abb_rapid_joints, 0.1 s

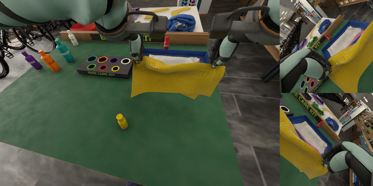R joints 140 68 -84 122 -125 101 -126, 514 -97 176, 0 0 -100, 100 -1 0, 0, tips 14 42 100, 17 55 105, 3 51 104. L joints 129 67 -70 122 119 -111 120, 514 97 176, 0 0 -100, -100 1 0, 0, tips 15 -42 101, 18 -51 106, 3 -55 104. Torso joints 81. Base. Camera 272 20 358, 58 20 -79, 21 -97 -9
T_ROB_R: MoveAbsJ [139.6,68.4,-83.6,121.7,-124.5,101.0,-126.1], vmax, fine, tool0;
T_ROB_R: g_MoveTo 0.0;
T_ROB_R: Set_thumb [13.5,42.3,100.4];
T_ROB_R: Set_index [17.2,54.8,104.7];
T_ROB_R: Set_middle [2.5,50.7,104.1];
T_ROB_L: MoveAbsJ [128.8,67.0,-70.3,121.8,119.4,-111.4,119.9], vmax, fine, tool0;
T_ROB_L: g_MoveTo 0.0;
T_ROB_L: Set_thumb [15.0,-41.5,100.8];
T_ROB_L: Set_index [18.0,-50.7,105.8];
T_ROB_L: Set_middle [3.3,-54.6,104.2];
Set_torso [81.0];
Set_base [0.0,0.0,0.0];

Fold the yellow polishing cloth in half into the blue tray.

T_ROB_R: MoveAbsJ [139.6,68.4,-83.6,121.5,-124.5,100.9,-126.3], vmax, fine, tool0;
T_ROB_R: Set_thumb [16.1,60.2,89.4];
T_ROB_R: Set_index [17.2,36.9,97.7];
T_ROB_R: Set_middle [3.4,42.1,100.2];
T_ROB_L: MoveAbsJ [128.7,66.9,-70.2,121.5,119.3,-111.4,119.7], vmax, fine, tool0;
T_ROB_L: Set_thumb [17.1,-65.4,85.6];
T_ROB_L: Set_index [16.0,-24.6,92.5];
T_ROB_L: Set_middle [3.7,-46.5,100.7];
Set_base [0.0,-0.1,0.0];
